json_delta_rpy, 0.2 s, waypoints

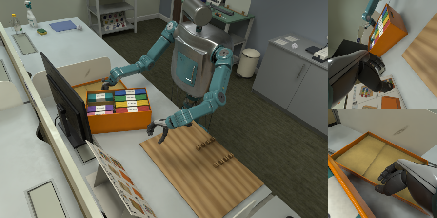R 630 -273 800, 36 21 -91, -9 -96 -25, 15, tips 15 32 125, 21 62 125, 4 62 125. L 646 352 952, 39 1 -92, -7 100 -2, 55, tips 15 -12 124, 21 -82 125, 4 -82 125. Base. Camera 1168 1003 1862, -50 -58 -65, -79 61 7

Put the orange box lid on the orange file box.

{"right": {"position": {"x": -0.2, "y": -0.1, "z": -11.9}, "index": {"index_x": 0.0, "index_y": 0.1, "index_z": 0.0}, "middle": {"middle_x": 0.0, "middle_y": 0.1, "middle_z": 0.1}}, "left": {"position": {"x": -0.1, "y": 0.0, "z": 0.1}, "grip": 0.58, "thumb": {"thumb_x": -0.2, "thumb_y": -0.1, "thumb_z": 0.0}, "index": {"index_x": 0.0, "index_y": 0.5, "index_z": 0.0}, "middle": {"middle_x": 0.0, "middle_y": 0.2, "middle_z": 0.0}}, "base": {"forward": 0.1, "left": -0.1, "turn_left": 0.0}}
